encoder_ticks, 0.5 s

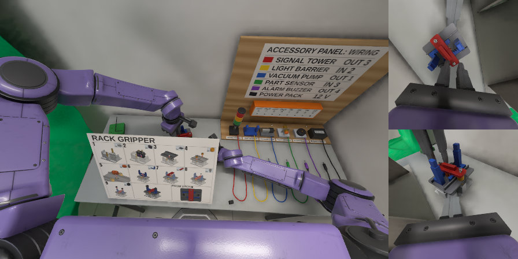R joints 33 44 103 107 -161 -14 -147, 453 15 871, 47 77 -42, 85 -52 0, 0. L joints 110 21 46 98 90 62 -74, 481 96 925, 0 0 -100, -85 53 0, 19. Torso joints 836. Base. Head 1 58. Camera 119 2 1538, 54 1 -84, 3 -100 0
2425,2544,3217,3263,213,1890,378,0,3299,2287,2576,3168,3073,2756,1206,19,836,0,0,2048,2065,2703

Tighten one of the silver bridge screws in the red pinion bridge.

2429,2542,3211,3258,217,1887,378,0,3309,2288,2566,3191,3075,2743,1939,12,836,0,0,2048,2065,2702
